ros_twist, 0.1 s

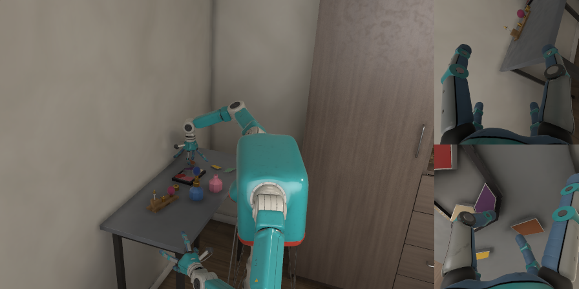R 380 -651 50, -2 -1 -100, -21 -98 1, 48, tips 0 -31 123, 96 0 109, 0 31 124, -95 0 110. L 345 167 74, 53 -84 -7, -82 -50 -28, 126, tips 0 73 123, 73 0 123, 0 -73 123, -73 0 123. Base. Camera 172 1425 1098, 3 -91 -41, -100 -4 2

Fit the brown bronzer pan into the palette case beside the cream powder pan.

right_twist: {linear: {x: -0.008, y: -0.108, z: -0.021}, angular: {x: -0.01, y: -0.03, z: -0.98}}
right_gripper: {position: 0.049}
right_thumb: {thumb_x: 0.000, thumb_y: 0.000, thumb_z: 0.000}
right_index: {index_x: 0.000, index_y: 0.000, index_z: 0.000}
right_middle: {middle_x: 0.000, middle_y: 0.000, middle_z: 0.000}
right_ring: {ring_x: 0.000, ring_y: 0.000, ring_z: 0.000}
left_twist: {linear: {x: 0.000, y: 0.000, z: 0.000}, angular: {x: 0.00, y: 0.00, z: 0.00}}
left_gripper: {position: 0.126}
left_thumb: {thumb_x: 0.000, thumb_y: 0.000, thumb_z: 0.000}
left_index: {index_x: 0.000, index_y: 0.000, index_z: 0.000}
left_middle: {middle_x: 0.000, middle_y: 0.000, middle_z: 0.000}
left_ring: {ring_x: 0.000, ring_y: 0.000, ring_z: 0.000}
cmd_vel: {linear: {x: 0.000, y: 0.000}, angular: {z: 0.00}}
